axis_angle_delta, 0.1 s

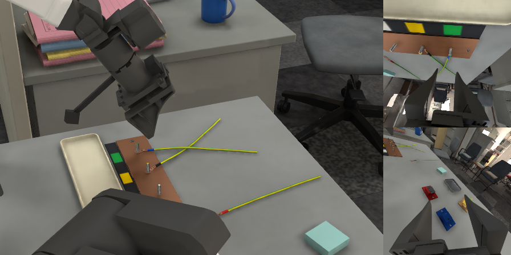R 302 -368 121, 74 59 -32, 65 -52 55, 75. L 368 209 60, 53 -15 -84, 27 96 0, 40. Camera 6 -655 696, 39 73 -56, 89 -46 2

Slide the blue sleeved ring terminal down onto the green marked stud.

left position: -0.8 0.2 3.3; rotation: -0.29 -0.96 0.00 0.8; gripper: 4.5
